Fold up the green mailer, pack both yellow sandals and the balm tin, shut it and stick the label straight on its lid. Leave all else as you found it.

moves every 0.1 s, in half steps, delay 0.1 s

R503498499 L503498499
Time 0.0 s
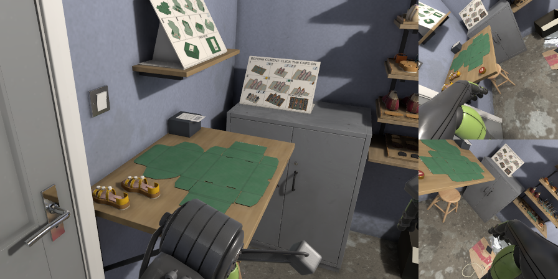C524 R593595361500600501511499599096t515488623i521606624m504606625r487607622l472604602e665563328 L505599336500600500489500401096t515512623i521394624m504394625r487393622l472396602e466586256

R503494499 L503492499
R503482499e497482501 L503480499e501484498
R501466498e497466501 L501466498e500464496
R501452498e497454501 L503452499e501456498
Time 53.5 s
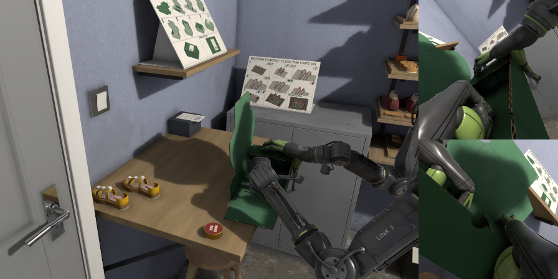C524 R564640514448579534426439528096t515463606i520629607m504630608r487630605l469625583e676651508 L547642492505587549492550414000t521456580i518452625m506457575r490460566l478462560e577634386

L501550494i500502499
Rt500501500 Li501505499
Ri500498501 Li501506498
Rm499498501 Li501507498
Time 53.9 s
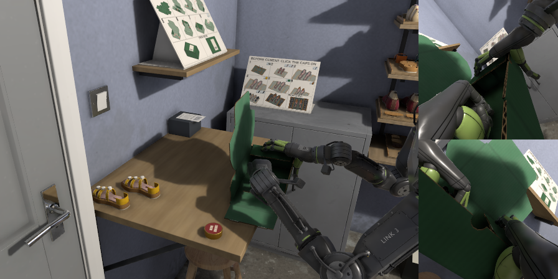C524 R564640514448579534426439528096t515463606i520629607m504630608r487630605l469625583e676651508 L547642491504585552492552415000t521456580i516447626m506457575r490460566l478462560e578635385

R501504506498500496500i501499501 Li501507498
R504496505490492489500 Li501511497
R508490502484482483500 Li502511496
R510486499480476479500 Li501510497
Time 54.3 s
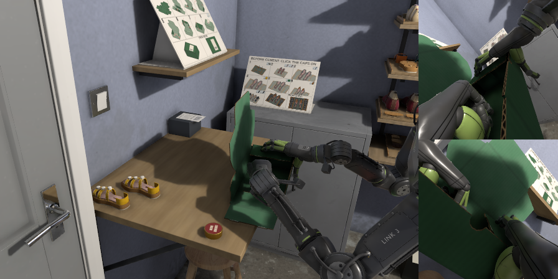C524 R565640514450581531423442528096t515464606i520630607m503631608r487630605l469625583e675651510 L547642490505585552492552415000t521456580i516446626m506457575r490460566l478462560e578635385

R511486497481476477500 Li502512496
R510484499484476476500t500499500m501498502 Li502513495
R511486505489474477500i501499501m502498502 L503548499490500501500i502512496
R513488510493472477500
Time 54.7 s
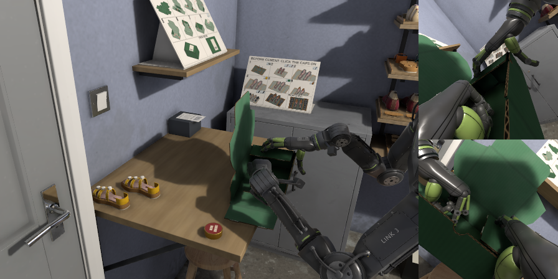C524 R567636513460591512411458520096t515464606i521629608m503630608r487630605l469625583e670647521 L547642491505585552492552415000t521456580i516447626m506457575r490460566l478462560e578635385

R513490513495470478500i501500500
R514490516497470477500 Li502514495
R514490516499470478500i500500499 Li502514495
R512492515499470478500i499501499 Li503515494
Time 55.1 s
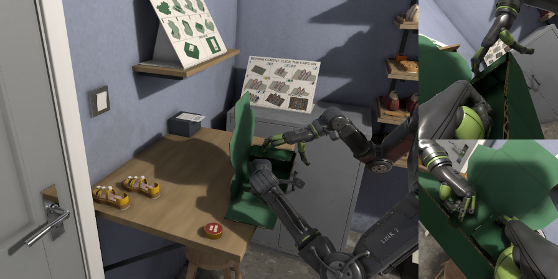C524 R570633515474597502403474502096t515463606i522629608m504631608r487630605l469625583e665640532 L547642491504585552491552415000t521456580i516448626m506457575r490460566l478462560e578635385

R512492515497470477500m501497501
R508494517500468481500 Li503516494
R503496518504466486500 L506548499
R500498519505466489500
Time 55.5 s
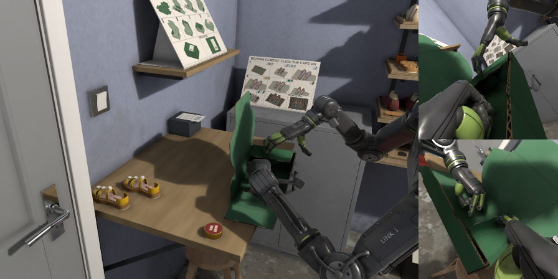C524 R573631517489599499403489480096t515463606i521630607m504631608r487630605l469625583e661632540 L546642491504585552492553415000t521456580i519447626m506457575r490460566l478462560e578635385

R500498519505466489500 Li499518492
R501498517503466488500 Li499519492
R500498519503466488500
R500498519505466489500 Li501520491
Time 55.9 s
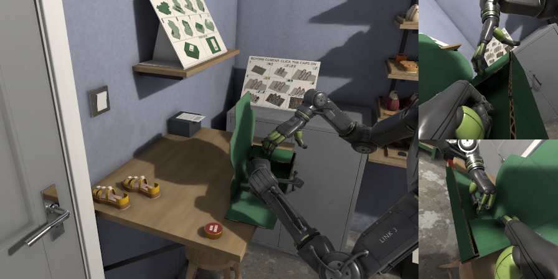C524 R573630521497600500411497455096t515463606i521630607m504631608r487630605l469625583e656626545 L546642491504585552492553415000t521456580i519449626m506457575r490460566l478462560e578635385

R497498520504466490500m502497502 Li503519492
R494500517505466491500
R489502514506466494500
R486502515505464496500m501497502 Li504518492
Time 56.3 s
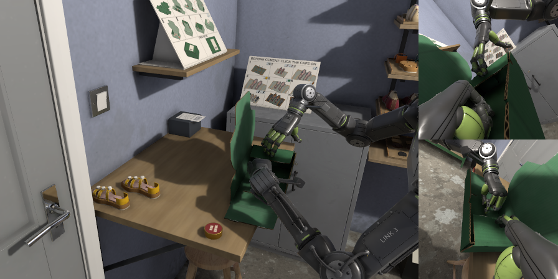C524 R572629525503600504425505434096t515463606i521630607m505631608r487630605l469625583e651620547 L547642491504585552491552415000t521456580i517450625m506457575r490460566l478462560e578635385

R486502515505464496500
R488502516506466494500m500498502 Li505519492
R489502514506466494500e456462499 Li505520491
R489502514507464497500e460454504
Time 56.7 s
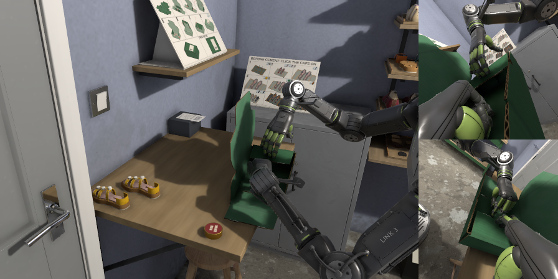C524 R569629528505600508445510417096t515463606i521630607m505630608r487630605l469625583e644615547 L547642491504585552491552415000t521456580i517450625m506457575r490460566l478462560e578635385

R491504515508466495500e463452503 Li505519491
R495504509517480492500m501498501e466452502 Li505520491
R499504502531494488500e468454502 Li505520490
R503504499536500487500e466456498
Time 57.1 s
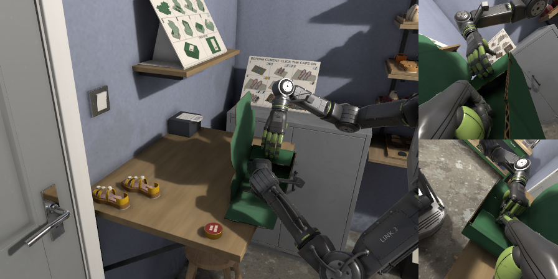C524 R567628530506598516465518408096t515463606i521630607m504630609r487630605l469625583e639606550 L547642491504585552491552415000t521456580i517450625m506457575r490460566l478462560e578635385

R503504499536500487500e462456493 Li506521490
R501502498534500486500e460452489
R501502498534500486500e457452486
R500502500536500487500m501499500e456456480
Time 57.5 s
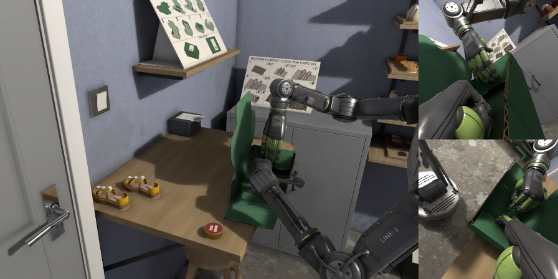C524 R568628531516590541468544416096t515463606i521630607m504630609r487630605l469625583e634596551 L547642491504585552491553415000t521456580i517450625m506457575r490460566l478462560e578635385

R502504504536498487500e455456477 Li506522489
R505506510534498486500m500499500e458456477 Li506523489
R507508516532500487500e465466476
R507506519521500492500m500499501e475476483 L500550493
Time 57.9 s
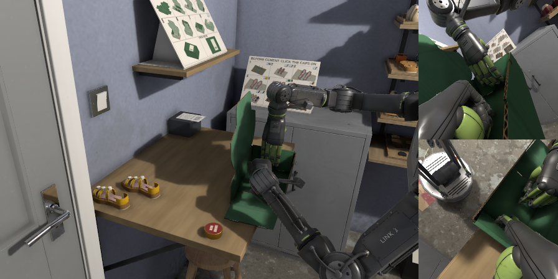C524 R568627532523574563475567430096t515463606i521630607m505630608r487630605l469625583e629587549 L547642491505585553491553415000t521456580i517450625m506457575r490460566l478462560e578635385

R508506521e486482492 L499550490i507524488
R508510521504502498500i500497502 Li507525488
R507510519i500495503m499495505 Li507527487
Ri500494504m499493505r501498502
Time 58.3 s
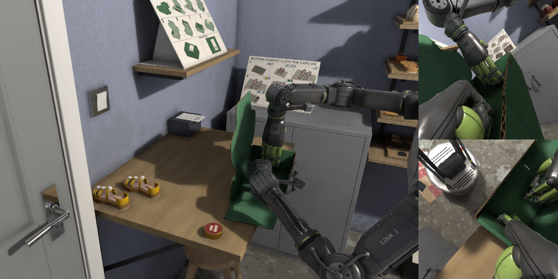C524 R568627533524569568476573435096t515463606i521634604m505634605r487633603l469625583e628583549 L547642491505585553491553416000t521456580i516448626m506457575r490460566l478462560e578636385

Ri500493505m499492506 Li508528486
R507510516i500492506m499491507r501497502 L498548492i508528486
R508510521m499491507r500496502 L497548489i508529485
R511508528i500491506m498490507 L496548488i509530485
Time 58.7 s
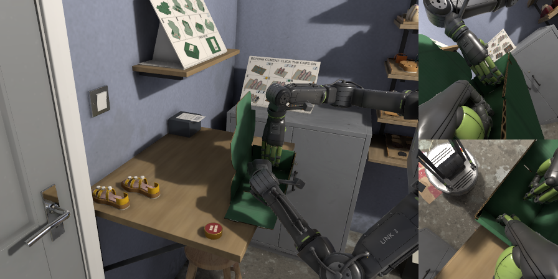C524 R568627533524569568476572435096t515463606i521633604m505634605r488632603l469625583e628583549 L547642491505585553491553416000t521456580i516448626m506457575r490460566l478462560e578636385

R513506529i500491507m498489508r500496502 L497548486i509530484
R513504529i500490507m498488508r500496503 L495548485i509531484
R511502528i500489508m499487508 L495548485
R511500528i500489508m499486508e491488492 L494548482i509532483
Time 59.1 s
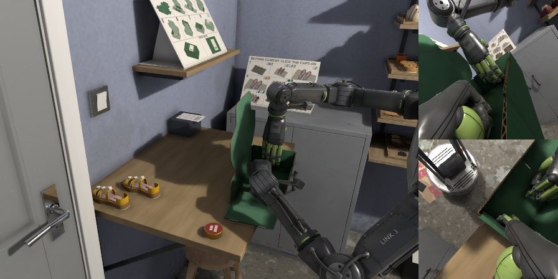C524 R569626535524570568476572435096t515463606i521633605m504634607r487631604l469625583e629583550 L547642490505585553491553416000t521456580i516447626m506457575r490460566l478462560e578636385

R509498524i500490506e486478492
R510496525i500489507m499486506e490482494 L494546482
R511496528i500487507m499484506e490488494
R512496531i500487508e494494494 Li509533484
